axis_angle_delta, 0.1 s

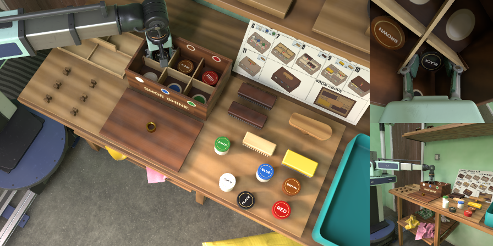R 577 397 39, 0 0 -100, -75 -66 0, 55. Base. Camera 988 -167 1236, -18 31 -93, 89 46 -2

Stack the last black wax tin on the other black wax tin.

position: 0.0 0.0 3.1; rotation: -0.47 0.88 -0.01 0.1
